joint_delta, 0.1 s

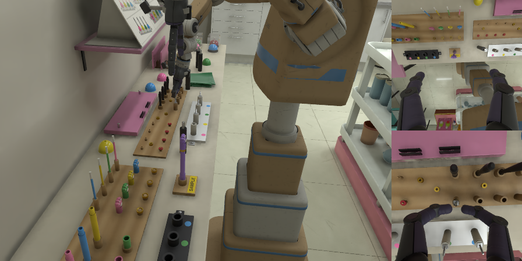R joints 88 29 -124 94 -50 -15 -112, 427 -261 77, 21 -1 -98, -9 -100 -1, 15, tips 0 -16 130, 0 15 131. L joints 135 29 -107 111 -83 38 -102, 342 225 409, 0 0 -100, 0 -100 0, 126, tips 0 75 146, 0 -74 147. Torso joints 625. Base. Camera 214 1003 677, 8 -85 -52, -99 -11 3

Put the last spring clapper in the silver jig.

R502499495502505500503499t500500500i500500500 L500500500499500500500500 B500500500
